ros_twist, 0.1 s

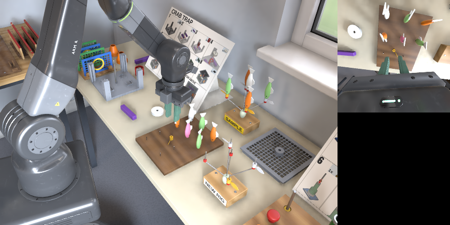R 465 101 890, 0 0 -100, 46 -89 0, 25. Base. Camera 168 -626 1548, 28 72 -64, 93 -36 1

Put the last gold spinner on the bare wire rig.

twist: {linear: {x: 0.000, y: 0.001, z: -0.132}, angular: {x: 0.00, y: 0.00, z: 0.00}}
gripper: {position: 0.025}
cmd_vel: {linear: {x: 0.000, y: 0.000}, angular: {z: 0.00}}
